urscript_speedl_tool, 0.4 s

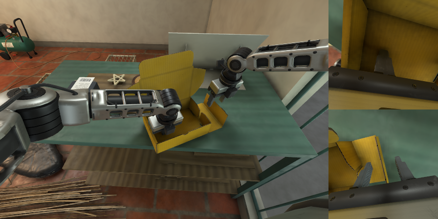R 219 437 432, -6 99 14, 92 0 40, 55. L -3 493 318, -7 98 17, 91 0 41, 0. Base. Head -12 49. Camera 1330, 0 75 66, 100 0 0

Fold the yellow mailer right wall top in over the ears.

speedl(in_tool([-0.019, -0.012, 0.062, 0.00, 0.00, 0.01]), a=5) # right
rq_move(254) # right
speedl(in_tool([0.000, 0.000, 0.000, 0.00, 0.00, 0.00]), a=5) # left
rq_move(255) # left
set_base([0.000, 0.000, 0.000])
set_head([0.00, 0.00])
